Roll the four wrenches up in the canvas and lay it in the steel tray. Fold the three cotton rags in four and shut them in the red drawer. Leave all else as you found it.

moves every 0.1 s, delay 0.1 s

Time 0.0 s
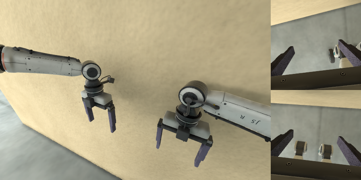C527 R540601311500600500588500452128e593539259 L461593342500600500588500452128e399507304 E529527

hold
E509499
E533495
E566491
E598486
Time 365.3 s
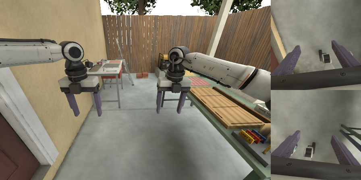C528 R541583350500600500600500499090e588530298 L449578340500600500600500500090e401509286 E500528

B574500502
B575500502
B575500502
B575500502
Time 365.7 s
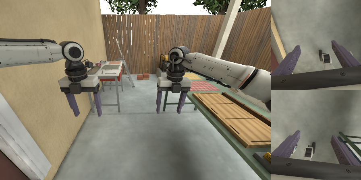C528 R541584350500600500600500499090e588530298 L449578340500600500600500500090e401509286 E500528

B575500502
B574500502
B574500502
B573500502
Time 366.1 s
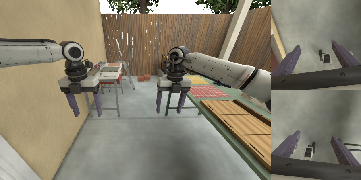C528 R541584350500600500600500499090e588530298 L449579340500600500600500500090e401509286 E500528

B572500502
B571500502
B570500501
B568500501
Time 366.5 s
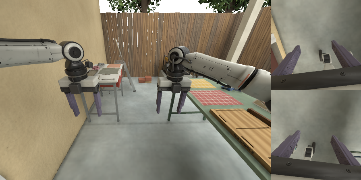C528 R541584350500600500600500499090e588530294 L449578340500600500600500500090e401509282 E500528

B566500502
B564500502
B562500502
B559501502
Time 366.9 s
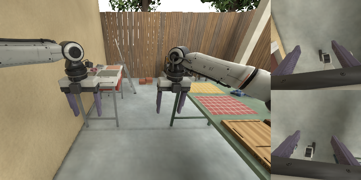C528 R541584350500600500600500499090e588530294 L449578340500600500600500500090e401509282 E500528

B557501501
B554500501
B551500501
B548500501
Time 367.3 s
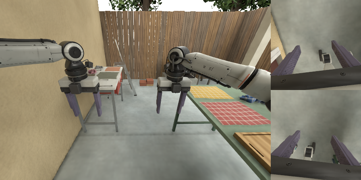C528 R541584350500600500600500499090e588530296 L449579340500600500600500500090e401509284 E500528

B544500501
B541500502
B538500501
B534500501
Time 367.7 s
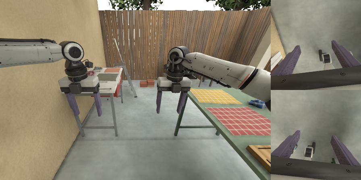C528 R541584350500600500600500499090e588530296 L449578340500600500600500500090e401509284 E500528

B530500501
B526500501
B522500500
B518500500
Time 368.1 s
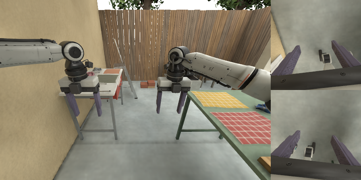C528 R541584350500600500600500499090e588530294 L449579340500600500600500500090e401509282 E500528

B515500500
B511500501
B506500501
hold
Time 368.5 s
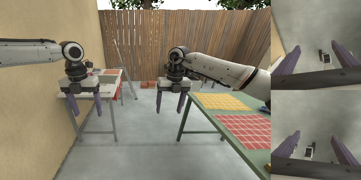C528 R541584350500600500600500499090e588530294 L449579340500600500600500500090e401509282 E500528

hold
hold
hold
hold
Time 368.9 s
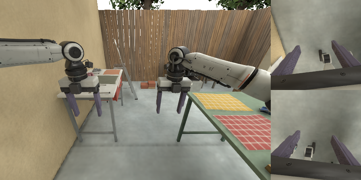C528 R541584350500600500600500499090e588530294 L449578340500600500600500500090e401509282 E500528

B503500498
B509500493
B519500486
B529499480
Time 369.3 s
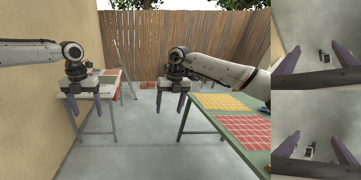C527 R541583350500600500600500499090e589530295 L449578341500600501600500500090e402509284 E500528

L501501502 B538499473
R501501501 B546499467
B553499463
B558498459
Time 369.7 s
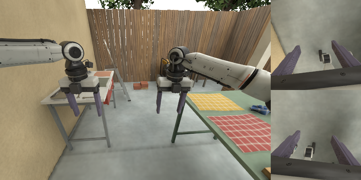C528 R541583350500600500600500499090e590530296 L449578341500600501600500500090e403509287 E500528

L501501501 B563497455
B566497453
B568497451
R501500500 B568497451
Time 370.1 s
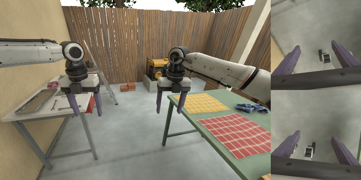C528 R541584350500600500600500499090e590530296 L449578341500600500600500500090e403509288 E500528

B567497452
B565497454
B561497456
B556497459
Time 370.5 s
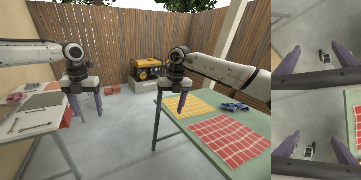C528 R542583350500600500600500499090e589530293 L449579340500600500600500500090e402509282 E500528

B550498463
B543499469
R499500499 B535499475
L499499499 B527500481
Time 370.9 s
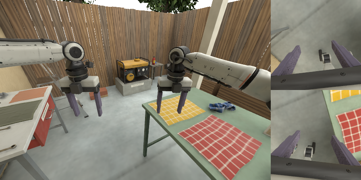C528 R542584350500600500600500499090e589530294 L449579340500600500600500500090e402509284 E500528

R499499499 B517500488
L499499499 B508500495
B505500501
B511500507
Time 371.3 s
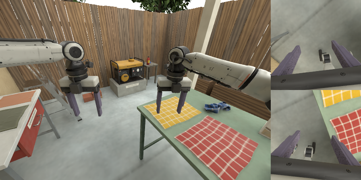C528 R541584350500600500600500499090e588530294 L449578340500600500600500500090e401509282 E500528

B521500514
B531501520
R499502502 L499502501 B540501526
L498501500 B547501531
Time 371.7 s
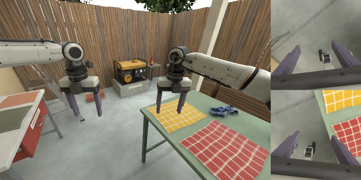C528 R541583350500600500600500499090e587530297 L449578340500600500600500500090e400509283 E500528

B554502535
B559502538
B563502542
B566503544
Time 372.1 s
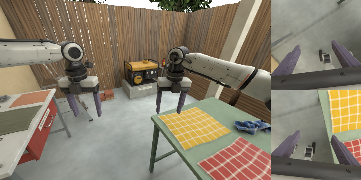C528 R541584350500600500600500499090e588530294 L448578340500600500600500500090e401509282 E500528

R499500500 B568503545
B568503545
B567503544
B565503542
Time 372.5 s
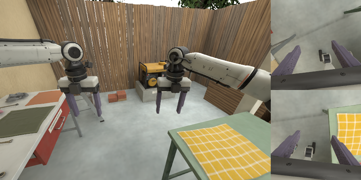C528 R541584350500600500600500499090e586530299 L448579340500600500600500500090e400509283 E500528

B561502540
B555502537
B549501533
B542501528
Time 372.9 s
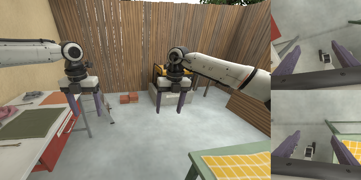C528 R541584350500600500600500499090e587530297 L448579340500600500600500500090e400509283 E500528

B534501523
R501499499 B525501517
L501499499 B516500511
B507500504
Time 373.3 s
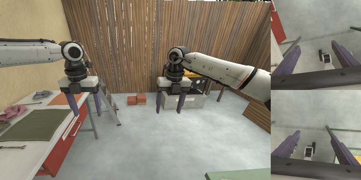C528 R541584350500600499600500499090e588530293 L448579340500600500600500500090e401509281 E500528

hold
hold
hold
hold
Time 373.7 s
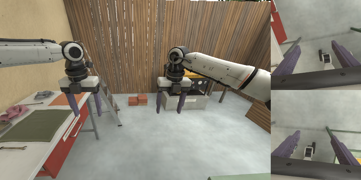C528 R541583350500600500600500499090e588530294 L449578340500600500600500500090e401509282 E500528

hold
B502500500
B507500500
B513500500
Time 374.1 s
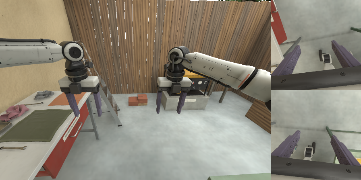C528 R541583350500600500600500499090e588530295 L449578341500600500600500500090e401509283 E500528

B519500500
B525500500
B530500500
B535500500
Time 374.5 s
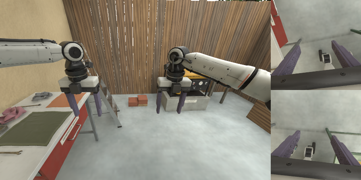C528 R541583350500600500600500499090e588530296 L449578341500600500600500500090e401509284 E500528

B539500500
B544500501
B548500501
B552500500
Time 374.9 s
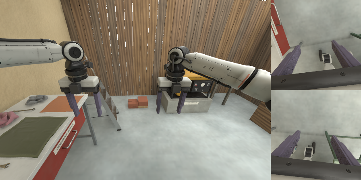C528 R541583350500600500600500499090e588530297 L449578341500600500600500500090e401509285 E500528

B556500500
B560500500
B563500500
B565500500
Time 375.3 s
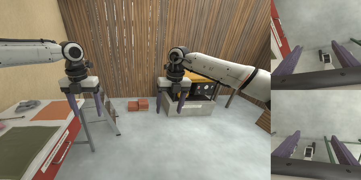C528 R541583350500600500600500499090e588530297 L449578340500600500600500500090e401509285 E500528

B568500501
B570500501
B571500500
B572500500
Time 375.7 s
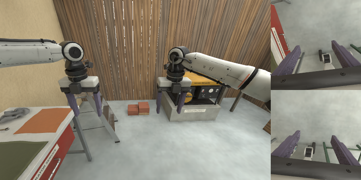C528 R541583350500600500600500499090e588530294 L449578340500600500600500500090e401509282 E500528

B573500500
B574500501
B573500501
B572500500
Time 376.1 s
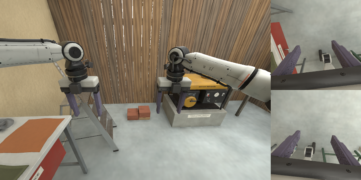C528 R541583350500600500600500499090e588530294 L449578340500600500600500500090e401509282 E500528

B571500500
B570500500
B568500500
B566500500
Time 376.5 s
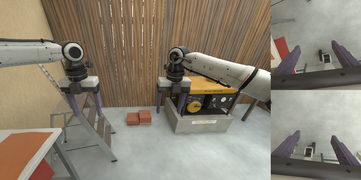C528 R541584350500600500600500499090e588530297 L449579340500600500600500500090e401509285 E500528

B563500501
B560500501
B556500500
B553500500
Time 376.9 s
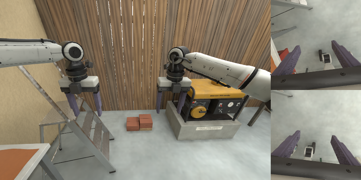C528 R541584350500600500600500499090e588530294 L449579340500600500600500500090e401509282 E500528

B549500500
B544500500
B539500500
B534500500
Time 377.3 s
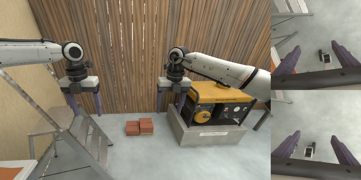C528 R541584350500600500600500499090e588530293 L449579340500600500600500500090e401509281 E500528

B530500500
B524500501
B519500501
B513500500
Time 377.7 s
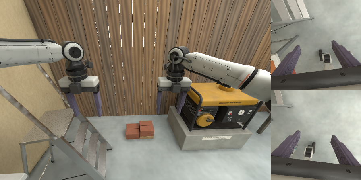C528 R541584350500600500600500499090e588530294 L449579340500600500600500500090e401509282 E500528

B508500500
hold
B500500504
B500500510
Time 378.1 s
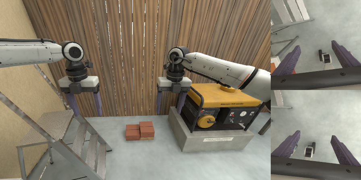C528 R541584350500600500600500499090e588530294 L449579340500600500600500500090e401509281 E500528

B500500517
B500500524
R499500500 L499500500 B500500531
B500500537
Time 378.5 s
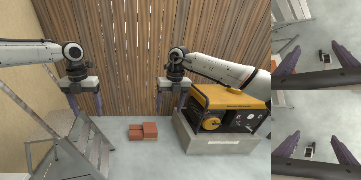C528 R541584350500600500600500499090e587530295 L449579340500600500600500500090e400509280 E500528

B500500542
B500500547
R499500500 L499500499 B500500553
B500500558
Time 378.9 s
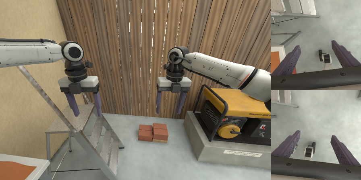C528 R541584350500600500600500499090e586530296 L448579340500600500600500500090e399509279 E500528

B501500563
B501500567
B500500571
B499500574
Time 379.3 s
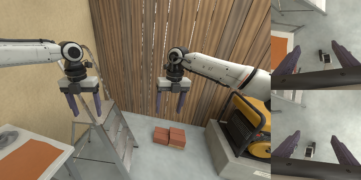C528 R541584350500600500600500499090e585530296 L448579340500600500600500500090e399509278 E500528

R499499500 B500500577
B500500580
B500500581
B500500582
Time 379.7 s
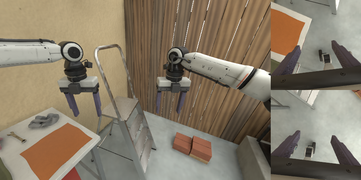C528 R541584350500600500600500499090e585530296 L448579340500600500600500500090e399509278 E500528

B500500584
B500500584
L499500500 B500500584
B500500583
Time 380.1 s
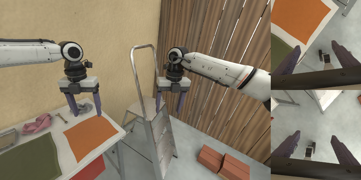C528 R541583350500600500600500499090e587530294 L448579340501600500600499500090e401509281 E500528

B500500582
B500500580
B500500578
B500500575
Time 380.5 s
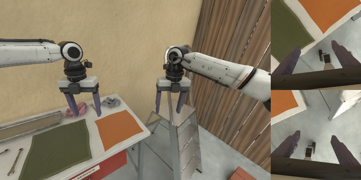C528 R541583350500600500600500499090e587530294 L448579340501600500600499500090e401509281 E500528

B500500571
L501500500 B500500568
B500500564
B500500559
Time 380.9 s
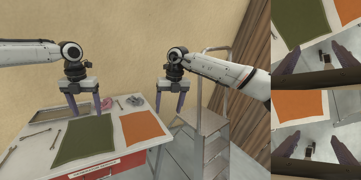C528 R541583350500600500600500499090e585530296 L448579340501600500600499500090e399509279 E500528

B500500554
R501500500 B500500550
B500500544
B500500538
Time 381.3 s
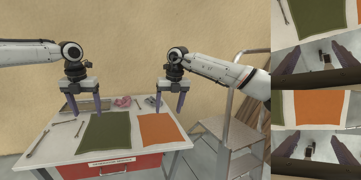C528 R541583350500600500600500499090e586530295 L448579340501600500600499500090e400509280 E500528

L501500500 B500500532
R501500499 B500500525
B500500519
R501500500 L501500500 B500500513
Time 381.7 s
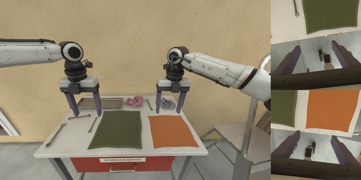C528 R541583350500600500600500499090e588530294 L448579340500600500600500500090e401509281 E500528

R501500500 L501500501
hold
hold
hold
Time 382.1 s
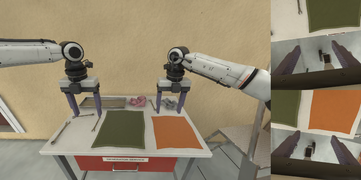C528 R541583350500600500600500499090e588530294 L449579341500600500600500500090e401509282 E500528

hold
E500504
E500523
E500552
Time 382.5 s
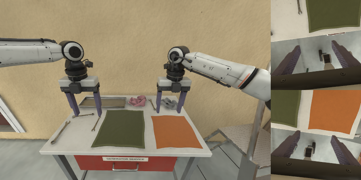C529 R541583350500600500600500499090e588530294 L449578341500600500600500500090e401508282 E500530

E500578
E500585
E500569
hold
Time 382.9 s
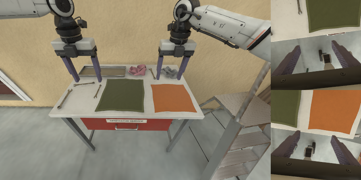C546 R541577353500600500600500499090e588523297 L449572344500600500600500499090e401502285 E500546

hold
hold
hold
hold
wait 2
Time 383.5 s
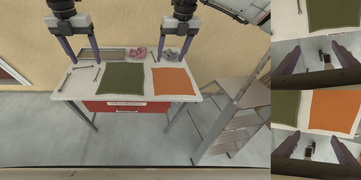C551 R541575354500600500600500499090e588522298 L449570345500600500600500499090e401500286 E500552

E500507
E500528
E500553
E500566
E500557
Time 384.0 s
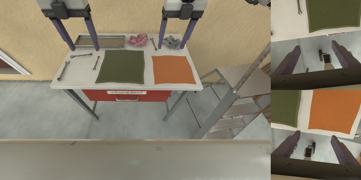C561 R541572357500600500600500499090e588519301 L449567348500600500600500499090e401498289 E500562

hold
hold
hold
hold
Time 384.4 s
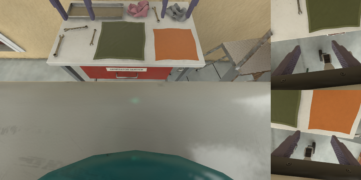C568 R541570359500600500600500499090e588517303 L449565350500600500600500499090e401496291 E500569

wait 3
E500492
E500470
E500445
E500434
E500445
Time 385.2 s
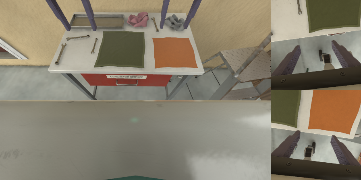C560 R541572357500600500600500499090e588519300 L449568347500600500600500499090e401498289 E500561

hold
hold
hold
hold
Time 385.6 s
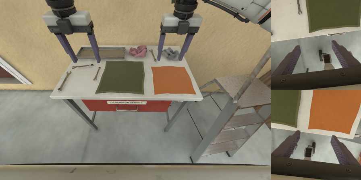C552 R541575354500600500600500499090e588522298 L449570345500600500600500499090e401500286 E500552

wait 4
L498499500
L494497500501499501500
L489495500501499502500
L486494500501499503500e497493494
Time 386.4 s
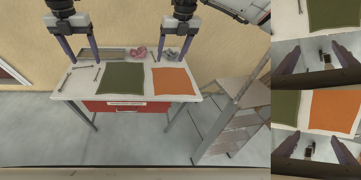C551 R541575354500600500600500499090e588522298 L447569345499600501600501500090e400500285 E500552

L482493500501498503500e496491492
L478491499502497503500e495490490
L474489498502497504500e493489487
L471486497502497505500e493488485
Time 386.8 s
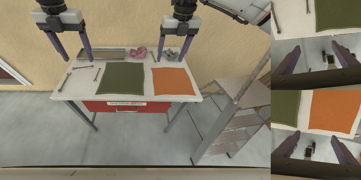C551 R541575354500600500600500499090e588522298 L438566345495600503600505504090e398495281 E500552

L468485496502496505500e492488484
L465485494502495505500e491488481
L462484492502495505500e490488479
L460483489502495504500e489488476
